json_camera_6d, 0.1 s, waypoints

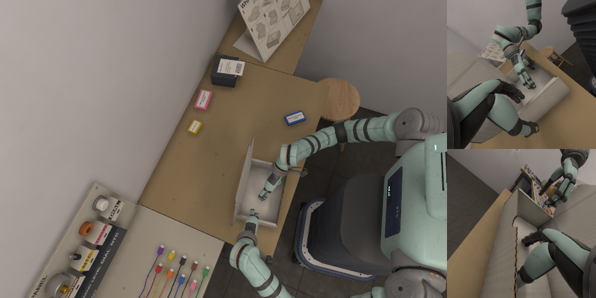R 188 162 1154, 7 38 92, -69 69 -23, 81, tips 13 -11 103, 17 89 104, 4 90 105. L 103 272 1031, 6 28 96, -19 95 -26, 51, tips 12 -8 104, 18 -71 105, 4 -72 105. Base. Camera 1977, -8 -37 -93
{"right": {"position": [0.188, 0.162, 1.154], "rotation": [0.721, 0.620, -0.310, -0.689, 0.688, -0.227], "gripper": 0.081, "thumb": [0.013, -0.011, 0.103], "index": [0.017, 0.089, 0.104], "middle": [0.004, 0.090, 0.105]}, "left": {"position": [0.103, 0.272, 1.031], "rotation": [0.981, 0.163, -0.110, -0.187, 0.947, -0.263], "gripper": 0.051, "thumb": [0.012, -0.008, 0.104], "index": [0.018, -0.071, 0.105], "middle": [0.004, -0.072, 0.105]}, "base": [0.000, 0.000, 0.000]}

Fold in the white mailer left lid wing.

{"right": {"position": [0.189, 0.164, 1.161], "rotation": [0.722, 0.615, -0.315, -0.684, 0.704, -0.193], "gripper": 0.081, "thumb": [0.012, -0.010, 0.104], "index": [0.017, 0.089, 0.105], "middle": [0.004, 0.084, 0.107]}, "left": {"position": [0.082, 0.310, 1.006], "rotation": [0.986, 0.086, -0.141, -0.105, 0.985, -0.139], "gripper": 0.051, "thumb": [0.012, -0.008, 0.104], "index": [0.018, -0.071, 0.105], "middle": [0.004, -0.071, 0.105]}, "base": [0.000, 0.000, -0.001]}
